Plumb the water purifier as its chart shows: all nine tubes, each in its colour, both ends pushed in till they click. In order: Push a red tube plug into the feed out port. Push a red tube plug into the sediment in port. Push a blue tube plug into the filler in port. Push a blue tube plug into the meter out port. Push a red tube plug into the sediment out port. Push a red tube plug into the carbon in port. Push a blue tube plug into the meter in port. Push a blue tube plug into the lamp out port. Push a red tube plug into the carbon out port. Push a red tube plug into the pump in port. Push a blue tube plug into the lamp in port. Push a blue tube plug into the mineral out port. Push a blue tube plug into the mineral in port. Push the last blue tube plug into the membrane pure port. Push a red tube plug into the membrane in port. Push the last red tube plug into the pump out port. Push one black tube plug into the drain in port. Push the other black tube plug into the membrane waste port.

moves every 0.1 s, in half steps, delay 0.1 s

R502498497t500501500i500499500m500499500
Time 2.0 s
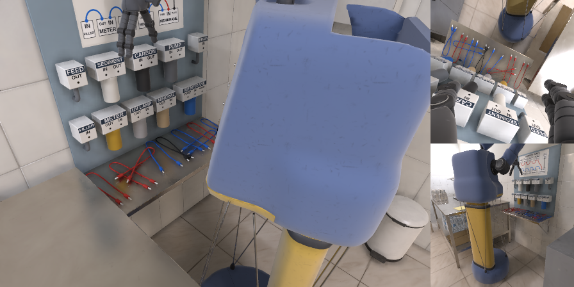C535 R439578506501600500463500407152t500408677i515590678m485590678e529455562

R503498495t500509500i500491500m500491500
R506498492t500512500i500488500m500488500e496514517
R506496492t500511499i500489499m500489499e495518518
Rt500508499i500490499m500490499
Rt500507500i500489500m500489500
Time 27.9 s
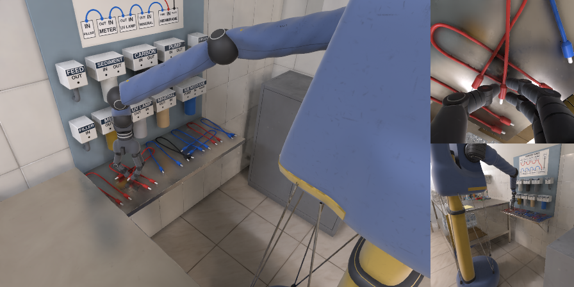C535 R418713488502599488600497491008t500485675i515515677m485516677e513576501

R531434504498514511500t500508497i500493498m500492497
R537430510493522510500t500510496i500492497m500491497
R539430514489528509500t500512495i500491496m500490496
R540430515484530509500i500490496m500489496
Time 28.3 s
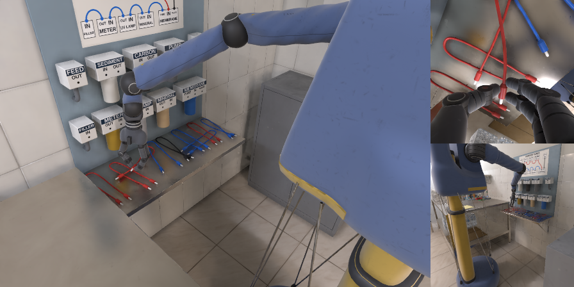C535 R424700489493599488598505479008t500485675i515515677m485516677e524567523

R541432518481530511500t500512495
R539432524479528513500
R538434530476526515500
R534434535472526517500
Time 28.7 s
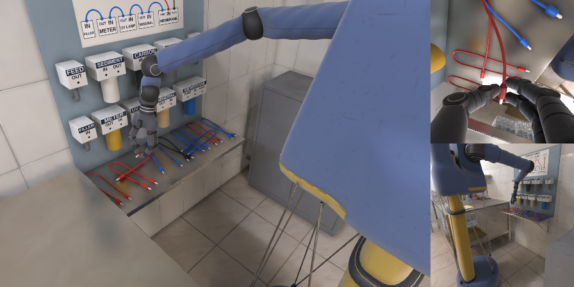C535 R432686494480596478590509458008t500485675i515515677m485516677e542564544

R535436538469526518500
R534436540469524520500
R534436540469524520500e628528560
R534438540469524520500e628530550
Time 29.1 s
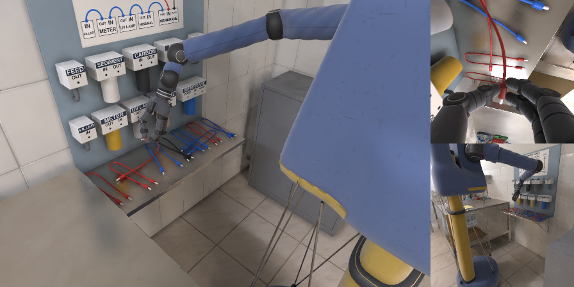C535 R440670502461585464578510439008t500485675i515515677m485516677e574569563

R530440537469524520500
R528448531473522518500
R521458526478516514500
R513472516486510510500
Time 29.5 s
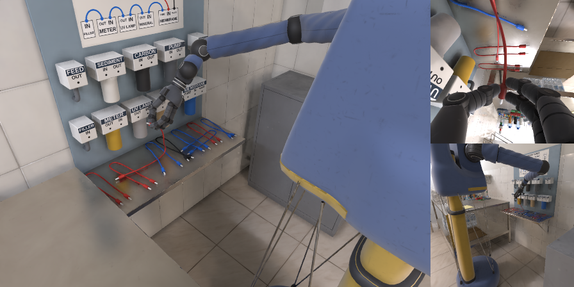C535 R445660509446573458567507427008t500485675i515515677m485516677e592574569

R506484509491506506500t500510496i500492497m500491497
Rt500508497i500493498m500492497
Ri500494498m500493498
hold
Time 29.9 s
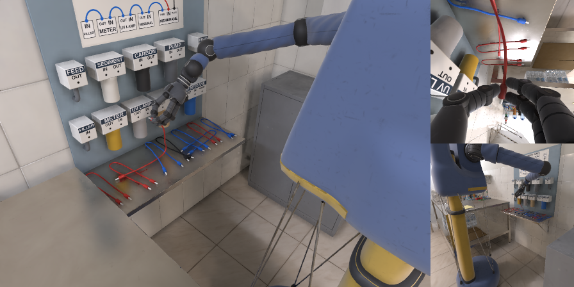C535 R446657511442569456565506424008t500485675i515515677m485516677e600576571

hold
hold
hold
R498498496
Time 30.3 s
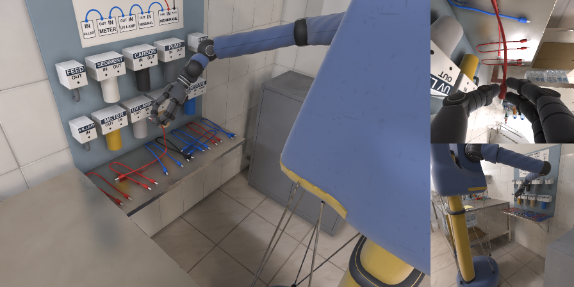C535 R446657511442569456565506424008t500485675i515515677m485516678e601576571

hold
R499498494
hold
hold
hold
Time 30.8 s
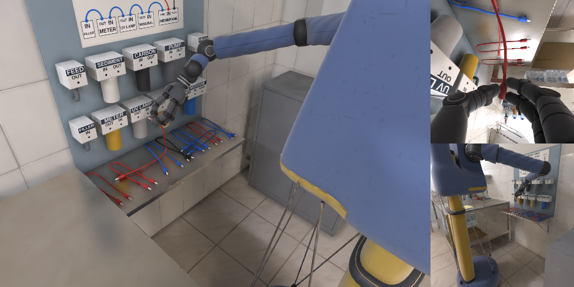C535 R446657511442569456565506424008t500485675i515515677m485516678e600577570

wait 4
R499496497
hold
hold
hold
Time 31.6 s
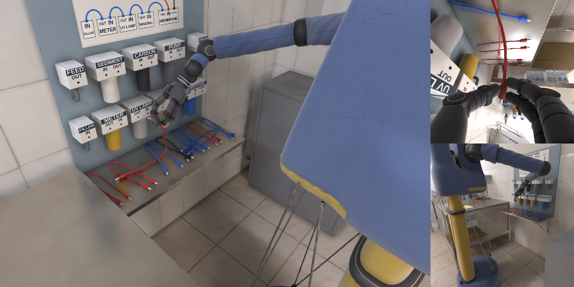C535 R445657511442569456565506424008t500485675i515515677m485516678e600577570

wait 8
R503492502499502502500
R509484508498502503500
R517470518497502505500
R522458525494502508500
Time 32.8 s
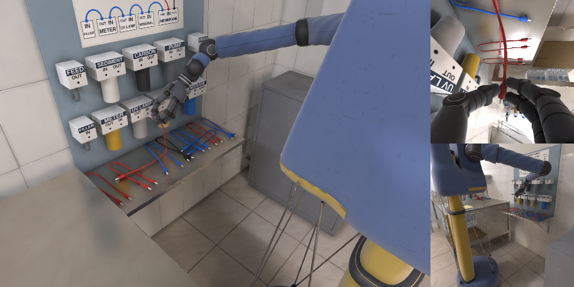C535 R447655512440567456564506423008t500485675i515515677m485516678e602577571

R528448533492502512500
R532442538491502513500t500509497i500493498m500492497
R534438540491504513500t500508497e571490512
R531438540491504513500t500510496i500492497m500491497e568490510
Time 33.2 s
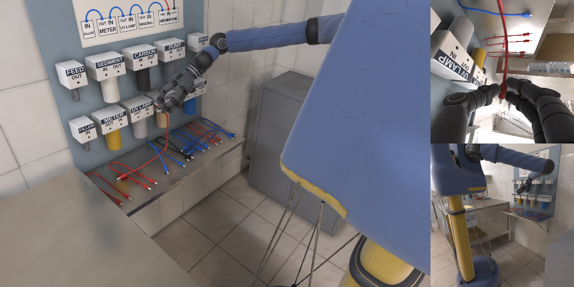C535 R453644520434560454562507421008t500485675i515515678m485516678e614575574

R529436539491502513500t500509497m500492497e563494506
R529436539491502513500t500510496m500491497e562492505
R527434535492502512500t500512495i500490496m500490496
R528432533492502512500t500513494i500489496m500488496
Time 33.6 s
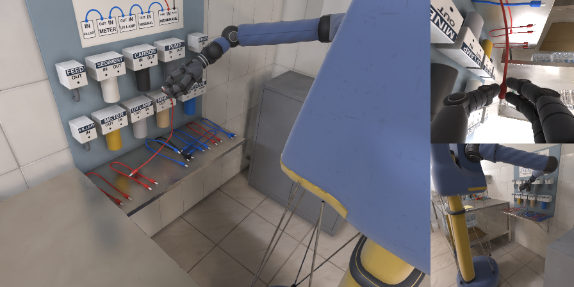C535 R459631529428550452559507419008t500485676i515515678m485516678e628573575

R526432532492502512500
R525434534493502510500
R521438529493502510500
R519446525494502508500t500511496i500491497m500490497
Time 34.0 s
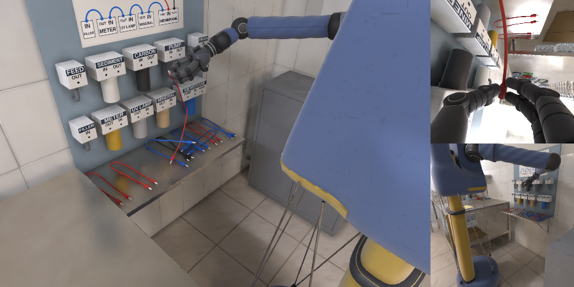C535 R464617537424543451557508418007t500486675i515515677m485516678e638570576

R513462516497502505500t500509496i500492497m500491497
R508474510498500503500t500509497m500492497
R503486502
R501494498499500502500
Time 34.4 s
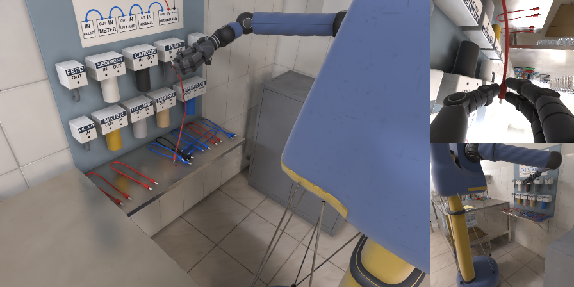C535 R467610541422539451556508417008t500485676i515515678m485516678e644569576

hold
hold
hold
hold
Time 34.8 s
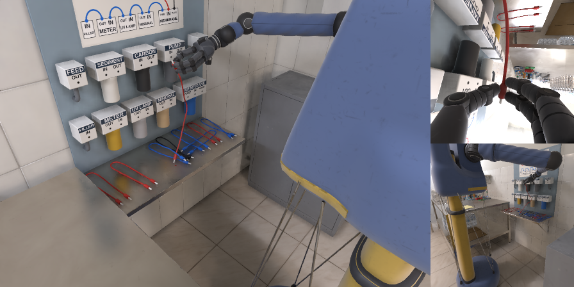C535 R467610541422538451556507417008t500485676i515515678m485516678e644569576

hold
hold
hold
hold
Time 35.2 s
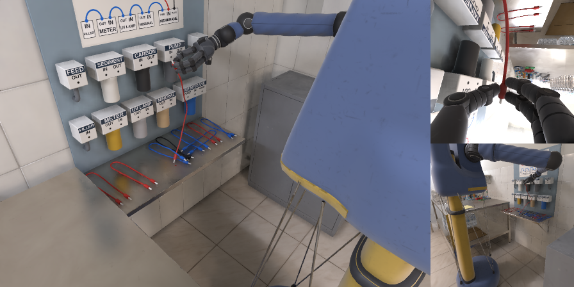C535 R467610541422538451556507417008t500485676i515515678m485516678e644569576

hold
hold
hold
hold
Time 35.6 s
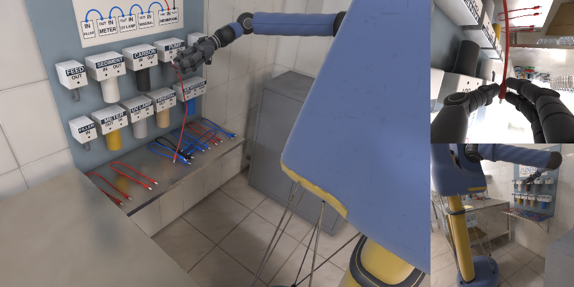C535 R467610541422538451556507417008t500485676i515515678m485516678e644569576

hold
hold
hold
hold
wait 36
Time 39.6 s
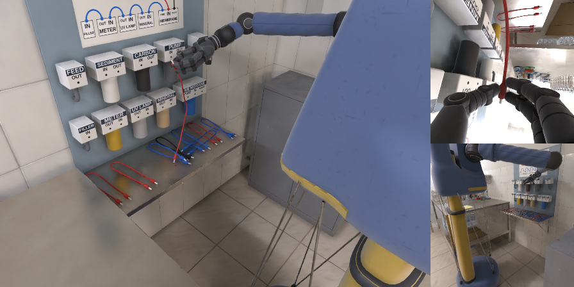C535 R467610541422538451556507417008t500485676i515515678m485516678e644569576

hold
hold
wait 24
R499496497
R501488496501500498500t500509496i500493497
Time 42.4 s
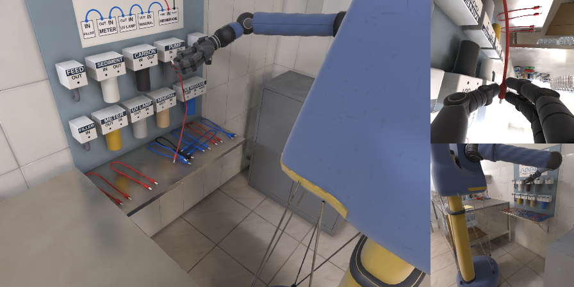C535 R467610541422538451556507417008t500485676i515515678m485516678e644569576

R499476494t500508497i500494498m500493497e499482504
R500454493503500495500
R500438490504500493500t500507497m500494498
R495424482506502492500
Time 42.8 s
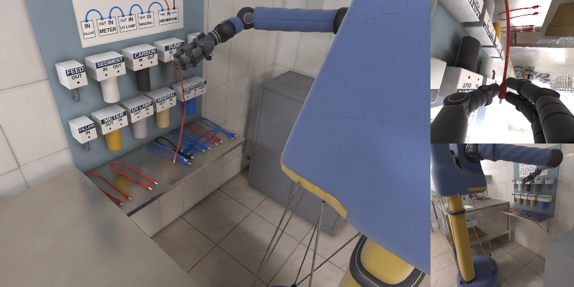C535 R467604540422540451556507417008t500485676i515515678m485516678e644565577

R489428471503504488500i500495498
R475440454499512480500i500494498
R459458436495520475500
R442480415490530469500e406470504
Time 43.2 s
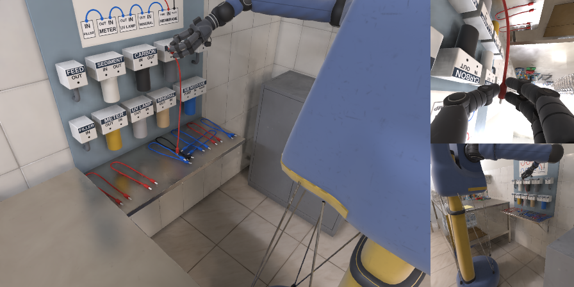C535 R463591534424549456551502414008t500485676i515515678m485516678e639557579

R431496398486536464500t500509496i500493497m500492497e380470499
R427502393485538461500e359466491
R427504393485538461500e344458481
R428508403486538464500t500509497
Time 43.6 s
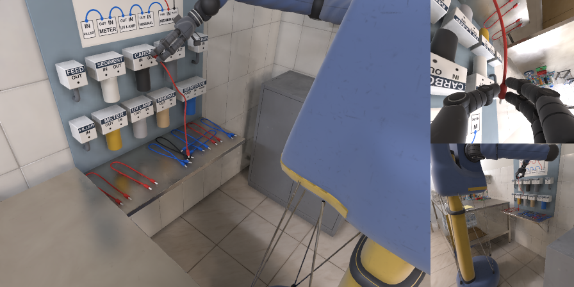C535 R447591512431566470522480405008t500485676i515515678m485516678e606548577

R428510410487536465500
R422514419487536465500
R416520429486534467500
R407530435486534467500e350454430
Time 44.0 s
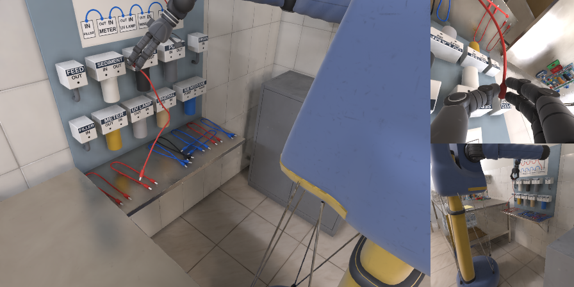C535 R434594497440577478495470405008t500485676i515515677m485516678e581543570

R401536443488534468500
R399536449490534469500
R400538455489532471500
R405532462489530473500
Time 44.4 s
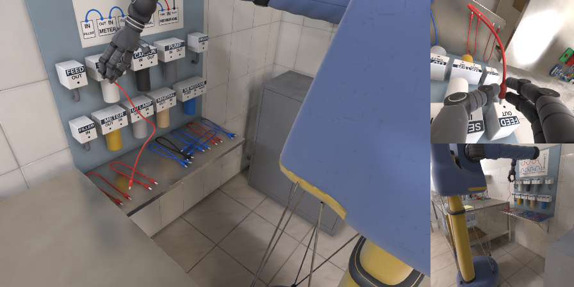C535 R413603486455588483465465413008t500485676i515515677m485516678e550536553

R416526475490528476500
R432518486493522481500
R455510496496514488500i500497500m500493498e452440443
R476504500499508494500t500502499i500498500e473440465
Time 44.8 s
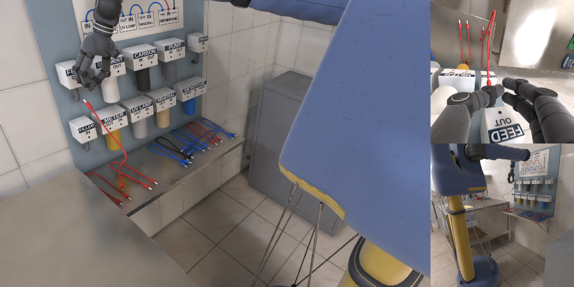C535 R397609482467593483445467423000t500493673i515509675m485509676e528534534

R492494504t500495504i500504503m500504503
Rt500498503i500500502m500500502
Rt500499503m500499502
Ri500497501m500496501
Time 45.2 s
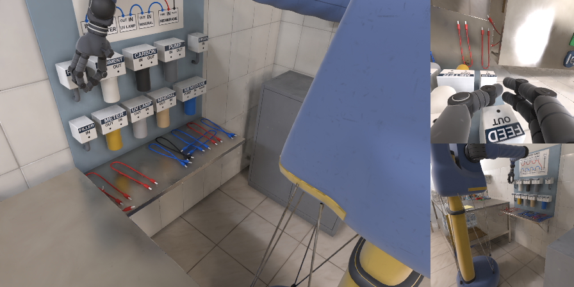C535 R395609482468593484443467425000t500490676i515510678m485510678e525526529

R501498496500500500500t500502499i500499500m500499499
Rt500507497i500496498m500495498
R501498496t500509496i500493497m500494497
R501498498t500508497m500493498
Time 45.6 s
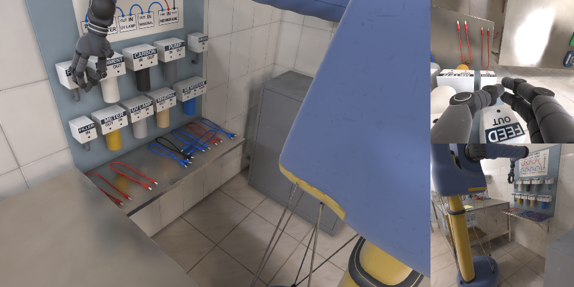C535 R395609482468593484443467425000t500494675i515507677m485507677e525526529

Rt500501500i500499500m500499500
hold
hold
Rt500501500
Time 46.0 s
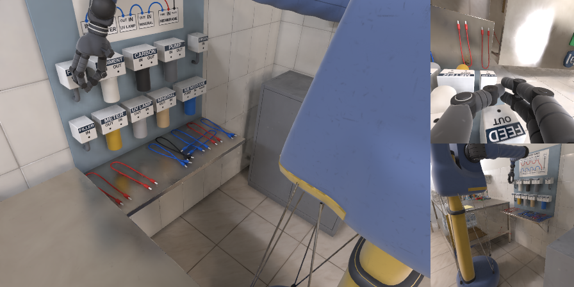C535 R395609483468593484443467425000t500494676i515507677m485507678e525526530

hold
hold
Rt500501499
Rm500499500
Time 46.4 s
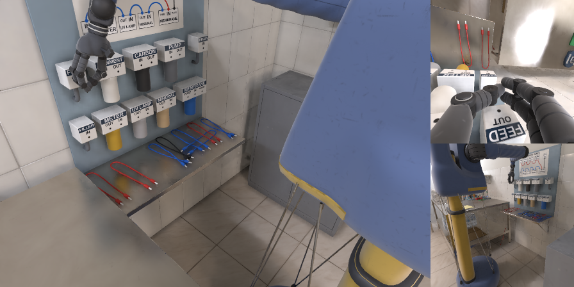C535 R395609483468593484443467425000t500493676i515507677m485507678e525526530

hold
Ri500499500
hold
hold
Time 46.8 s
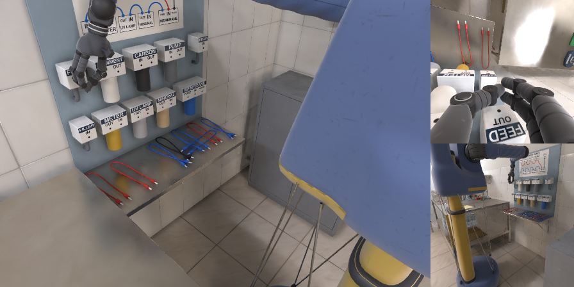C535 R395609483468593484443467425000t500493676i515507678m485507678e525526530

hold
hold
hold
hold
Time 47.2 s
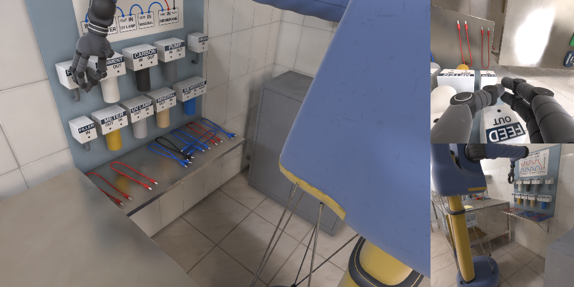C535 R395609483468593484443467425000t500493676i515507678m485507678e525526530

hold
hold
hold
hold
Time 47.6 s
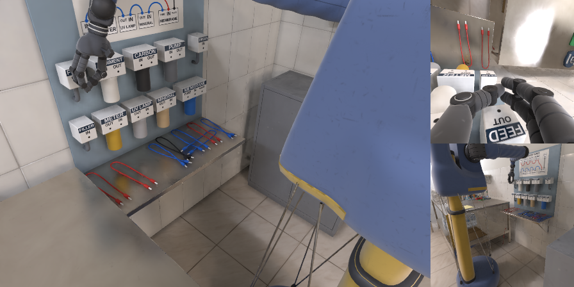C535 R395609483468593484443467425000t500493676i515507678m485507678e525526530

hold
hold
hold
hold
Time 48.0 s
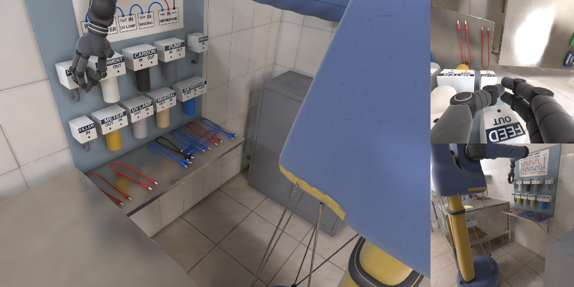C535 R395609483468593484443467425000t500493676i515507678m485507678e525526530

hold
hold
hold
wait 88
R512502489502498501500
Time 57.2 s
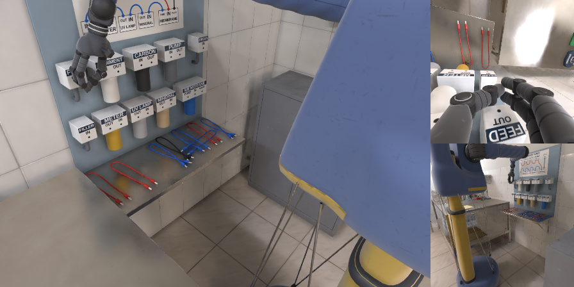C535 R395609483468593484443467425000t500493676i515507678m485507678e525526530

R528508480504498505500
R552516465506496509500t500498500i500501500m500501500
R575524454508494510500t500496500i500503500m500503500
R595530441511492512500t500487500i500512500m500512500
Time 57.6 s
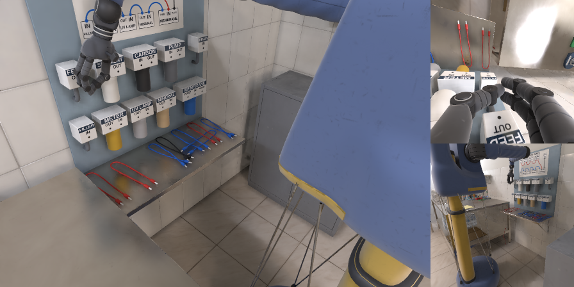C535 R400611479465593485445467423000t500493676i515507678m485507678e529528534

R608534433512492515500t500495500i500504500m500504500e549528550
R614538427512490515500t500490500i500510500m500510500e549526545
R611540428510490514500t500496500i500504500m500505500e539526536
R609546429512490515500t500488500i500512500m500513500
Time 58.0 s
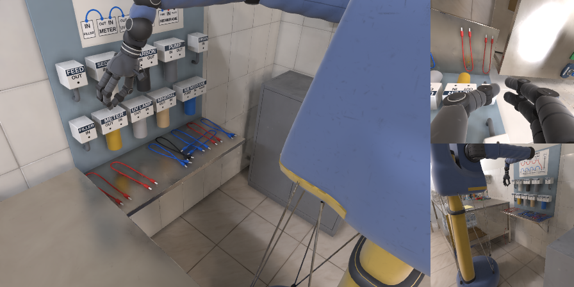C535 R421617467456589491453469417008t500484676i515515678m485514678e540533545

R604544432512490515500t500496500i500504500m500504500
R596566440513490516500t500490500i500511500m500510500
R586578447515490517500t500493500m500507500e512558511
R575596457517488518500m500507500e514576507
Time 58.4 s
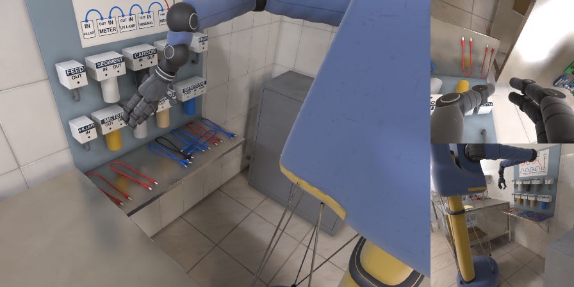C535 R443628453446584495463471412027t500474676i515524678m485524678e544541549

R565608462515486520500e525598505
R558612467515488520500e535612509
R556608470515488520500e545608511
R544592474512490518500e547588512
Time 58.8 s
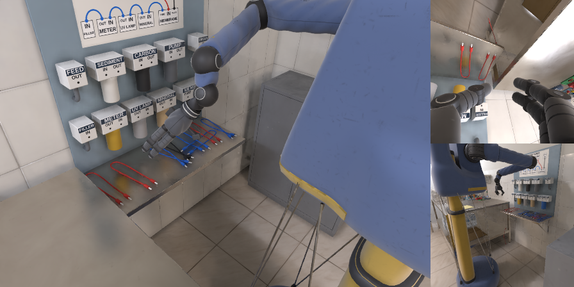C535 R457650446435576499474477406040t500468676i515530678m485531678e548559549

R530570484510492514500e546564514
R521558487508494510500e546558517
R518556488508494510500e537544513
R514558490507494512500
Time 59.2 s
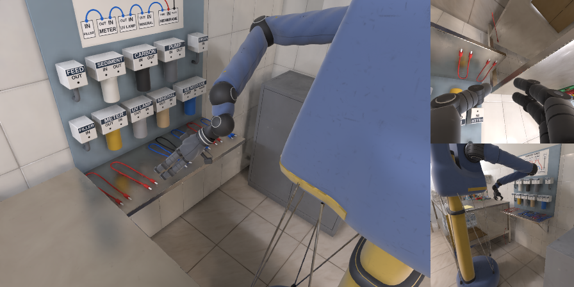C535 R465666442428569501482483403040t500468676i515530678m485531678e556575551

R508562496507494512500
R503566499507494512500
R500566500507494512500e432464461
R497578505507492512500e451510458
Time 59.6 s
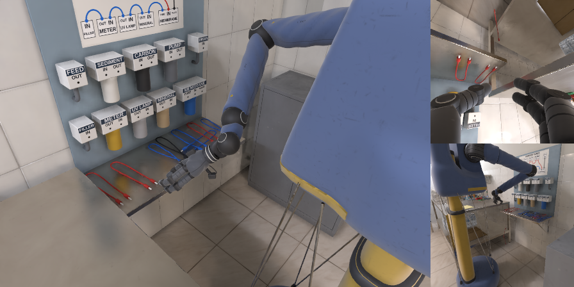C535 R468682441423563502487487402040t500468676i515530678m485531678e548574545

R492596509508492513500e492570466
R491610513510492514500e501594460
R488618514512492515500e496596449
R486620510510492517500e523616455
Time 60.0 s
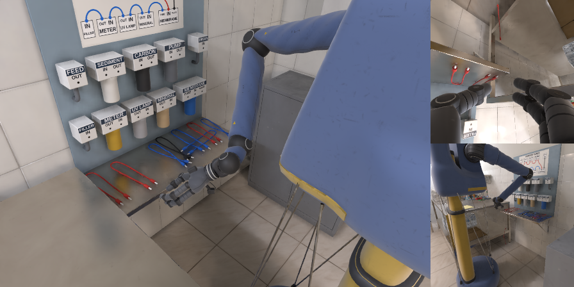C535 R466699443418558501492492401040t500468676i515530678m485531678e546585540

R487616508512492515500e566638470
R492596509510494514500e590632481
R494568508506496509500e582602485
R497542505504498505500e561566493
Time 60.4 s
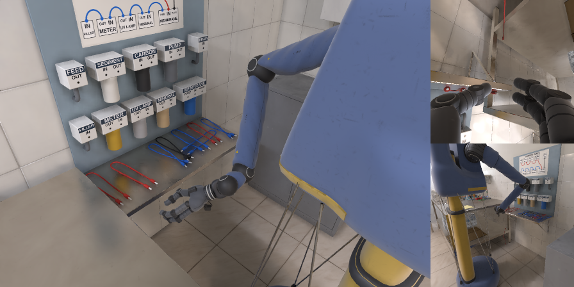C535 R464722445413549501499499400040t500468676i515530678m485531678e556610533

R496518502e531532497
hold
R498498496
hold
